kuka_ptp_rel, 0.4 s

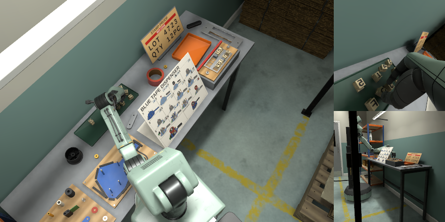R joints 12 34 76 -25 -80 39, 751 -219 906, 1 -2 -100, 59 -80 3, 10, tips 20 35 149, 21 77 150, 8 52 90, -13 49 80. Torso joints 651. Base. Camera -93 104 2296, 39 -31 -87, -65 -76 -2

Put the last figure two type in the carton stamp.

PTP_REL {A1 -0.08, A2 -0.54, A3 -1.81, A4 0.14, A5 2.43, A6 0.41}
GRIP(9.8)
SET_thumb({thumb_x 0.0, thumb_y 1.0, thumb_z 0.0})
